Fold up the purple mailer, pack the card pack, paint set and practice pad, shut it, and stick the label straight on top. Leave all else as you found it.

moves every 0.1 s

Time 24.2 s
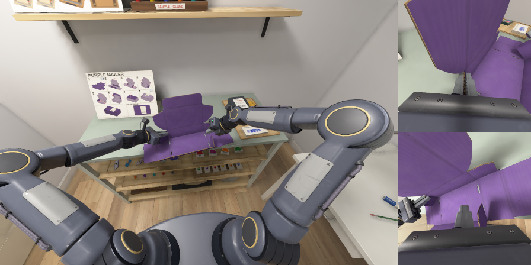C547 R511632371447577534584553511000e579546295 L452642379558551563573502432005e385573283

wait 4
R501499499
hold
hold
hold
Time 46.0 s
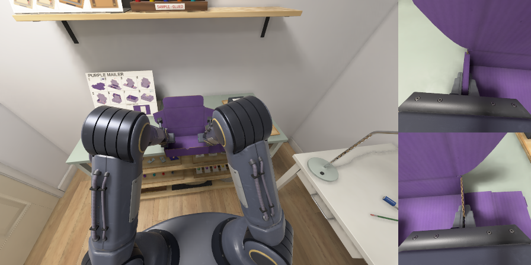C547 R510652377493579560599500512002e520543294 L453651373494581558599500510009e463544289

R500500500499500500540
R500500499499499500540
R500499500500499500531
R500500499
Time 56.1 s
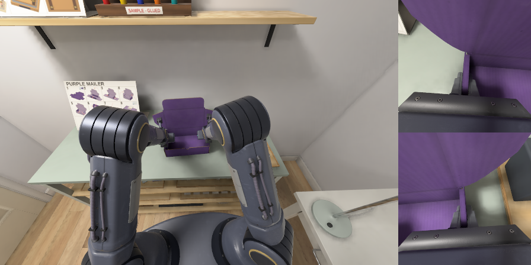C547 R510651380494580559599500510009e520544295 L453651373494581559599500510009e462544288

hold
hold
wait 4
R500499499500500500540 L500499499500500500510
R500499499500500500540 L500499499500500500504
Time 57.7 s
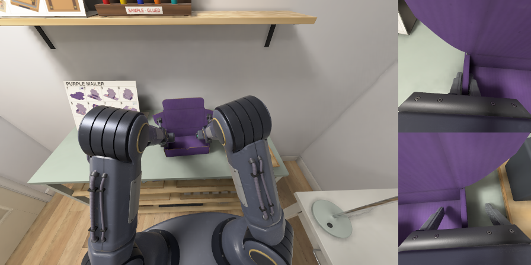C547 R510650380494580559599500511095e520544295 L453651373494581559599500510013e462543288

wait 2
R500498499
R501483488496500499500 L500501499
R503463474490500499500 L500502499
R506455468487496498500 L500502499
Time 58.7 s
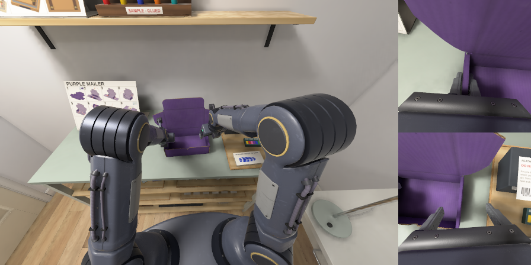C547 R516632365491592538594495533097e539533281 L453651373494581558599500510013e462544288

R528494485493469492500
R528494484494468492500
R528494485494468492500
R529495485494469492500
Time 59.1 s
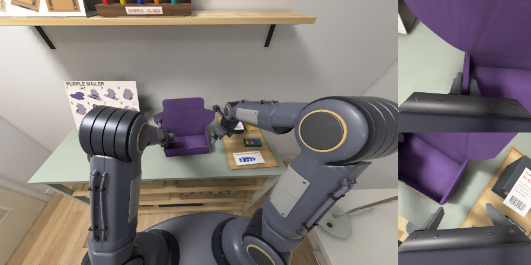C547 R527630360488596527574491567097e554533280 L452651373494581558599500510013e462544288

R529495485494469492500
R532496483493468492500
R533497483494470492500
R538499482494471492500
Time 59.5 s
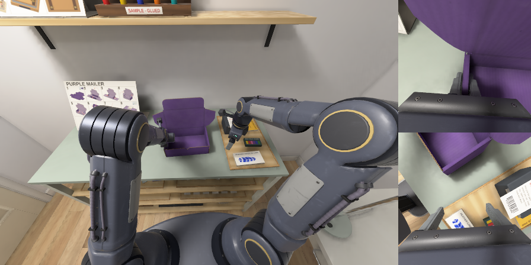C547 R541628353491599511532492595097e561533279 L452651373494581558599500510013e462544288

R542502480494472492500
R549506478495473493500
R552509476495475494500
R538508482497484496500
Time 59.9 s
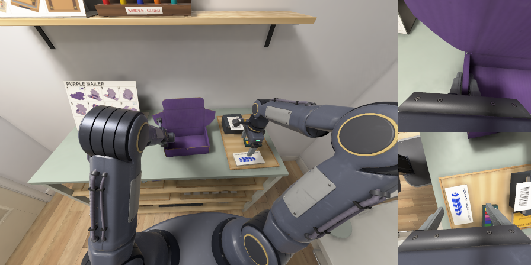C547 R560631345498600501494498600097e567534275 L452651373494581558599500510013e462544288

R517503491499493498500
hold
hold
hold
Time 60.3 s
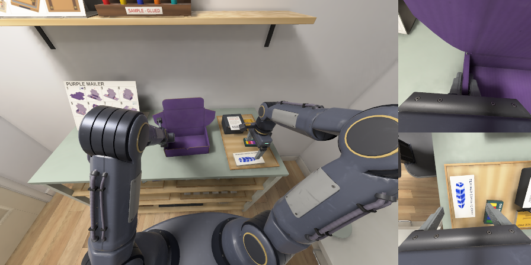C547 R565631342499600500487500599097e568534274 L452651373494581558599500510013e462544288

hold
R499500500
R498500500
hold
hold
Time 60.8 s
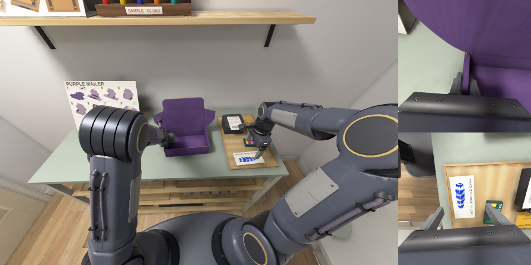C547 R564632343500600500487500599097e568534275 L452651373494581558599500510013e462544288

hold
R501515498e493501509
R501531497500501500500
R501539497
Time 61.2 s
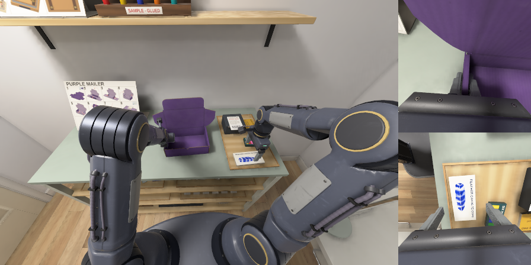C547 R565638342500600500488500599097e566534278 L452651373494581558599500510013e462544288

R501535497500501500500
R501531498
R500524498
R500514499
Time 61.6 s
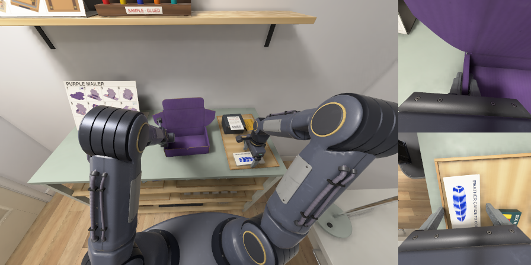C547 R565650342499600500489500599097e564537286 L452651373494581558599500510013e462544288

hold
hold
hold
hold
R499499499500500500473 L500501499501500500493
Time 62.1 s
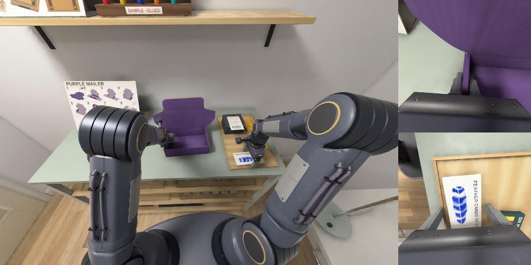C547 R565652342499600500489500599097e564537287 L452651373494581558599500510013e462544288

hold
hold
hold
hold
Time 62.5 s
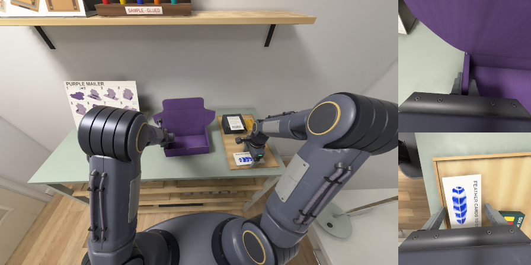C547 R565652342499600500489500599083e564537287 L452651373494581558599500510009e462544288

hold
hold
hold
R500495499
R500474500
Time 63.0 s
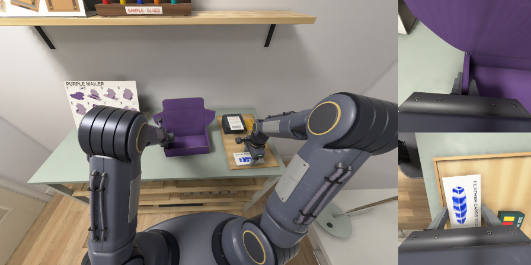C547 R565652342499600500489500599073e564537287 L452651373494581558599500510009e462544288

R499451500
R495441501
R489447504
R473465513
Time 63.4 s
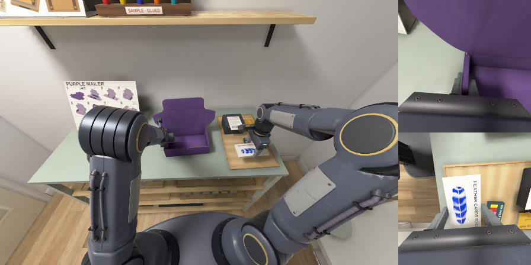C547 R563631343499600500489499599073e567533274 L452651373494581558599500510009e462544288

R457484521
R446495526
R442498528
R443499528e465507531
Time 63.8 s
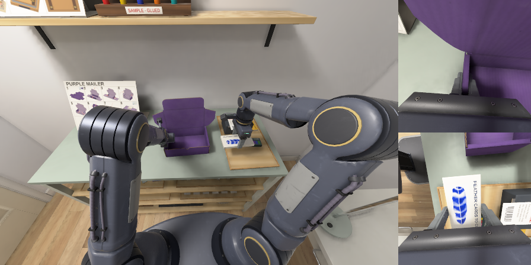C547 R544627353500600500489500599073e559534284 L453651373494581558599500510009e462544288

R443500527
R442500524
R439500520
R439500513
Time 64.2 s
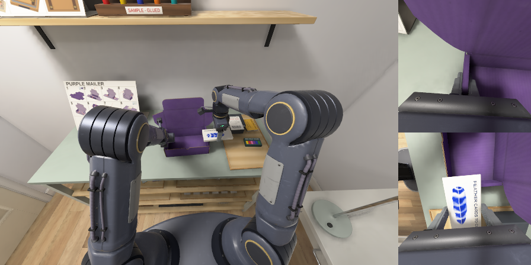C547 R520627363500600500489500599073e544539295 L453651373494581558599500510009e462544288

R437501507
R436501502
R438503501
R447513501e464516511
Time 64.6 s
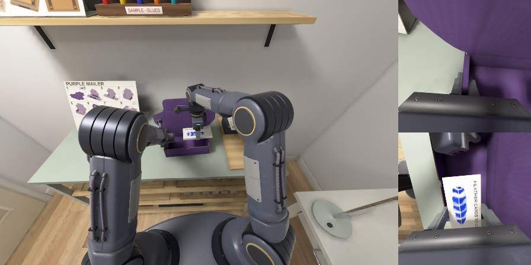C547 R494628365500600500489500599073e530544300 L453651373494581558599500510009e462544288

R463526501 L500502500
R480542501
R492551502
R497547502
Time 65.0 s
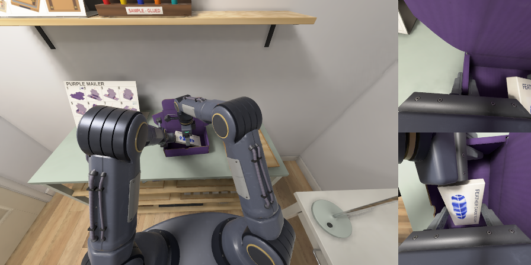C547 R483643366500600500488500599074e521551306 L452651373494581558599499510009e462544288

R501536500
R501519500
R502506499
hold
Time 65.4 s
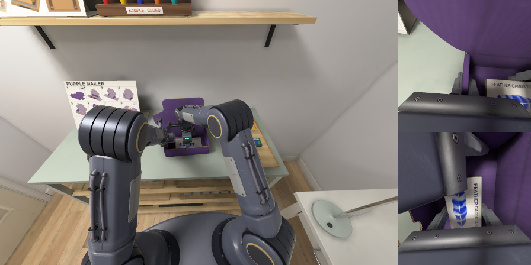C547 R483653367500600500489500599074e519554309 L453651373494581558599500510009e462544288

hold
hold
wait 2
R501499500
hold
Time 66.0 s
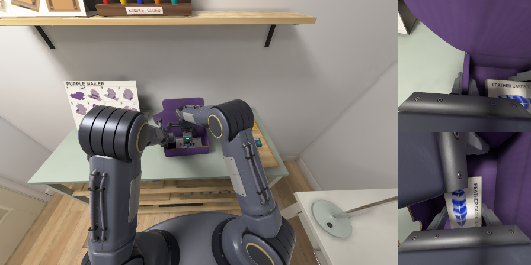C547 R484653366500600500489500599073e519554309 L452651373494581558599500510009e462544288

hold
hold
R501500499500500500514
hold
hold
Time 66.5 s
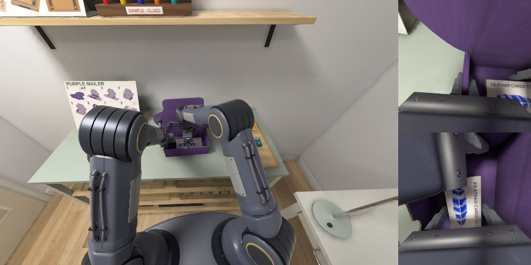C547 R484653367500600500489500599087e519554309 L452651373494581558599500510009e462544288

R500499499
R500499499
hold
R500485499
R500461499
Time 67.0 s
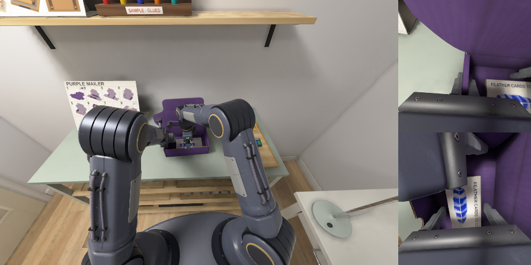C547 R484649366499600500489500599087e520554308 L452651373494581558599500510009e462544288

R503443500
R509442499
R523457499
R542475500500501499500e523485488
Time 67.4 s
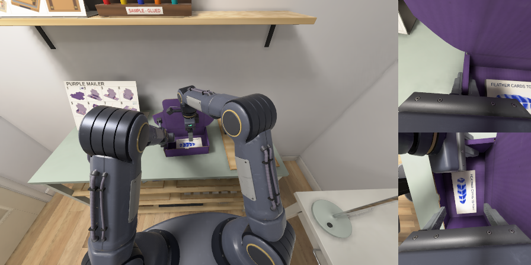C547 R490629367499600500489500599087e527546303 L453651373494581558599500510009e462544288

R558491500e529486490
R563496499500501500500e533488490
R566497499500502500500e535490491
R565498499500502500500e532492492
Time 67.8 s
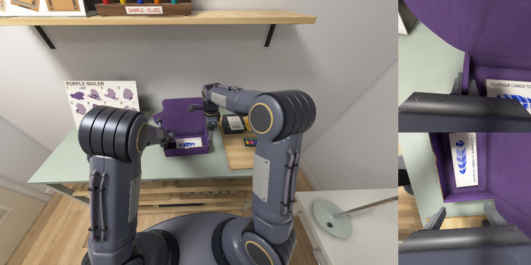C547 R516627367500600500491500600087e540541298 L452651373494581558599500510009e462544288

R564498500500503500500e529494494
R566499501500504500500
R564499501500505500500
R564500502500505499500
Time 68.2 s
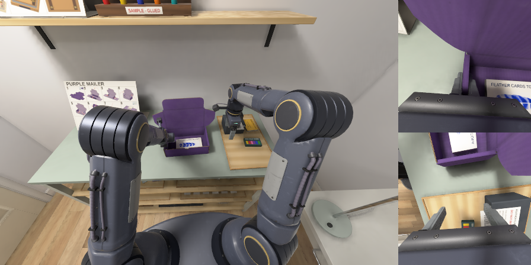C547 R543627367499600500497500600087e552539295 L452651373494581558599500510009e462544288

R564502502500505499500
R564505501500504500500
R563507501500503500500
R564510501500502500500
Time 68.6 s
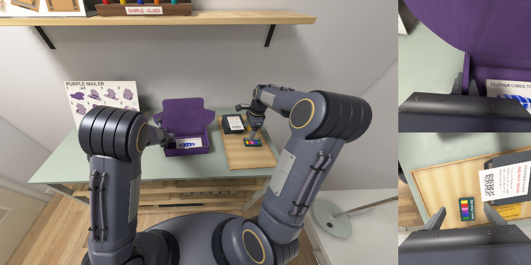C547 R569630368499600500502500600087e561540296 L452651373494581558599500510009e462544288

R550509501500502499500
R526505500e504505506
Re497501503
hold
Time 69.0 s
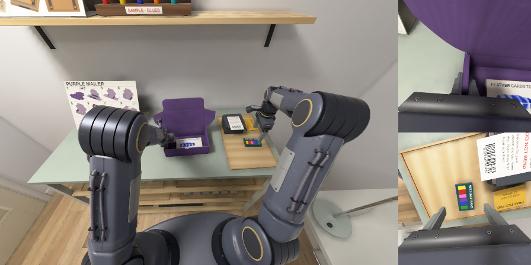C547 R579632368500600500503500600087e564542298 L452651373494581558600500510009e462544288

hold
R500515500500499500489
R500531501500498500500
R500539500500498500500
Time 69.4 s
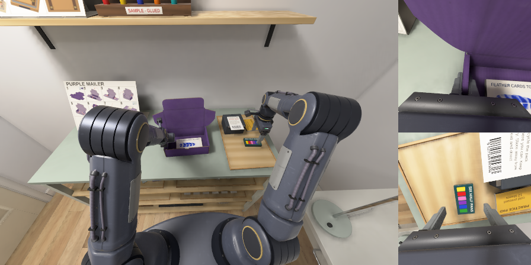C547 R579640369500600500502500600079e564544300 L452651373494581558599500510009e462544288

R500536499
R500530499501499500500
R499523499
R499514499
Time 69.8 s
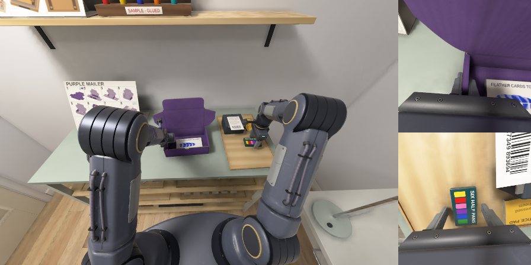C547 R579652369500600500500500600076e564548305 L452651373494581558599500510009e462544288

hold
R500499500500500500500
hold
hold
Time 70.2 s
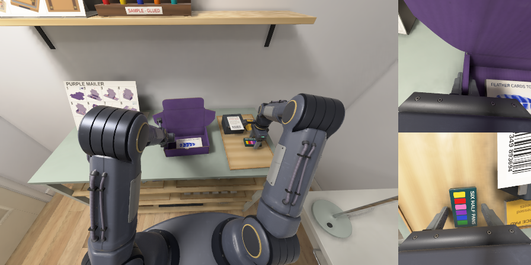C547 R579652369500600500500500600076e564548306 L452651373494581558599500510009e462544288

hold
hold
R498499499
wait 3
R500499499500500500474
hold
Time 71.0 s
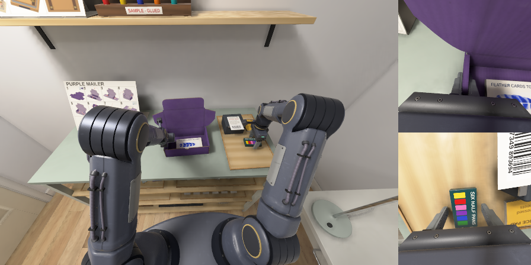C547 R579652369500600500500500600076e564548306 L452651373494581558599500510009e462544288

hold
R499499499
hold
hold
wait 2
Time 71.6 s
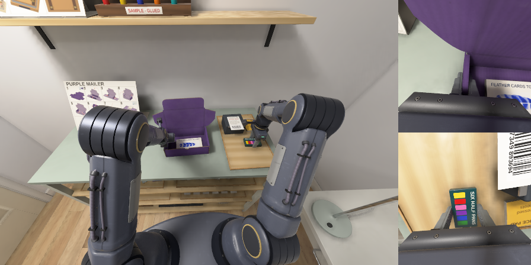C547 R579652369500600500500500600054e564548306 L452651373494581558599500510009e462544288

R501485498
R502460497
R500441497
R494439497e495484477
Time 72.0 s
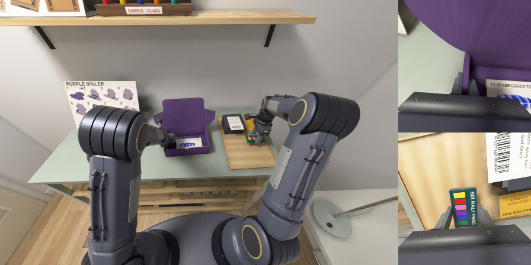C547 R579639368500600500500500600054e565544300 L452651373494581558599500510009e462544288

R477455498500499500500
R456476498500498500500
R440492498499497500500
R435498497499497500500
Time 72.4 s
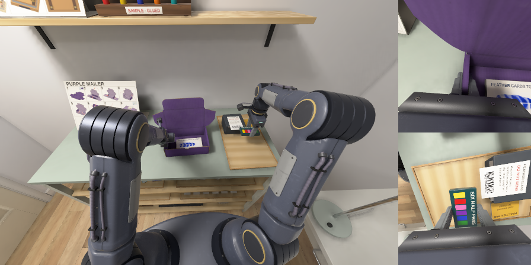C547 R564627368500600500498500600054e560540295 L452651373494581558599500510009e462544288

R433499497500496500500
R431500497500496500500
R434499497500497500500
R434499497500497500500e471502506
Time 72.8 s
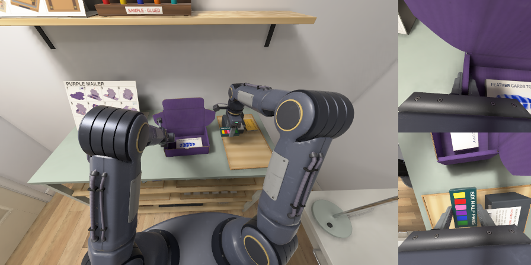C547 R537627367500600500493500600054e551539296 L453651373494581558599500510009e462544288

R432499497501497501500e468503506
R432500498
R434501498500499501500
R433501498500499500500
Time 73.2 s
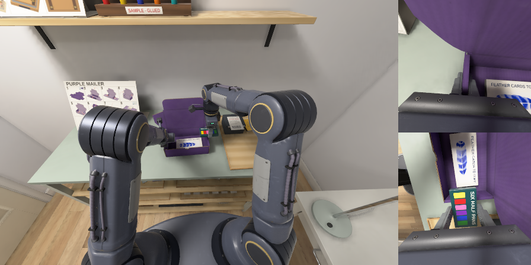C547 R510627366500600500490500600054e538541298 L453651373494581558599500510009e462544288

R435504497500498500500
R439508498
R456522499
R477541501
